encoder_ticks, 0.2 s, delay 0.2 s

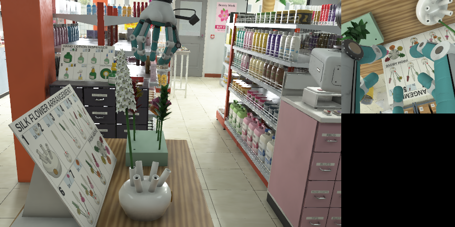R joints -13 23 103 6 47 -30, 599 142 373, 10 10 -99, 77 62 14, 66, tips 0 -41 146, 39 -13 147, 24 33 147, -24 33 146, -39 -13 147. Torso joints 912. Base. Camera 279 984 467, 28 -92 -28, -95 -31 4
1903,2310,3219,2114,2585,1707,66,0,-41,146,39,-13,147,24,33,147,-24,33,146,-39,-13,147,912,0,0,2048

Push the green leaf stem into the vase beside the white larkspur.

1962,2306,3265,2130,2533,1832,66,0,-41,146,40,-13,147,24,33,147,-24,34,147,-39,-13,147,912,0,0,2048
